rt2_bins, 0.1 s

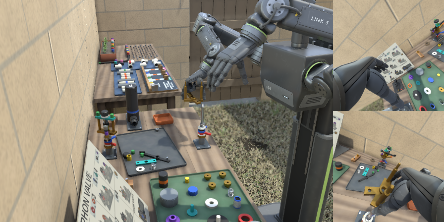R 471 -77 1068, 12 27 -95, 93 -37 1, 51, tips 13 -4 104, 12 80 105, 6 38 52, -8 36 47, -19 35 43. L 542 340 1269, 0 0 -100, -100 0 0, 81, tips 13 10 103, 18 -89 104, 3 -90 105, -11 -90 102, -24 -88 86. Base. Camera 901 1000 1522, -26 -88 -40, -96 29 -3

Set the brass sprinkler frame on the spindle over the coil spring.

0 122 129 126 127 128 123 142 128 128 128 128 128 128 128 128 128 128 128 128 128 128 128 128 128 128 128 128 128 0 128 128 128 128 128 128 128 128 128 128 128 128 128 128 128 128 128 128
